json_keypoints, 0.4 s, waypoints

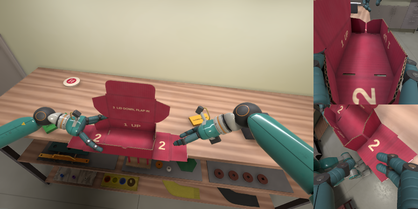R 493 -240 100, -8 66 -74, 79 -41 -46, 39, tips 0 -29 146, 12 28 146, -12 28 146. L 470 66 47, 16 -94 -29, -99 -16 -1, 126, tips 0 73 146, 12 -74 146, -12 -73 147. Base. Camera 169 -205 578, 70 15 -70, 26 -96 6
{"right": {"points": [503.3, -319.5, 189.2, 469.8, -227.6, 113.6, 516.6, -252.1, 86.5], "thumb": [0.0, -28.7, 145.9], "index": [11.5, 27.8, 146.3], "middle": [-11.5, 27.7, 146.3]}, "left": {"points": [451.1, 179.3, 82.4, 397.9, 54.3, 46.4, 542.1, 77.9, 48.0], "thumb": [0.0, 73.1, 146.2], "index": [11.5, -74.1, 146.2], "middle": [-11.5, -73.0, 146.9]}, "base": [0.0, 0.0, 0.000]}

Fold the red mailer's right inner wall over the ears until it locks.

{"right": {"points": [488.5, -379.6, 142.7, 460.7, -272.5, 87.5, 483.2, -306.0, 43.5], "thumb": [0.0, -28.6, 146.0], "index": [11.5, 28.3, 146.4], "middle": [-11.5, 28.1, 146.4]}, "left": {"points": [451.3, 179.7, 79.7, 403.3, 55.8, 43.9, 536.2, 77.4, 44.1], "thumb": [0.0, 60.1, 150.2], "index": [11.5, -66.5, 149.1], "middle": [-11.5, -56.0, 151.9]}}
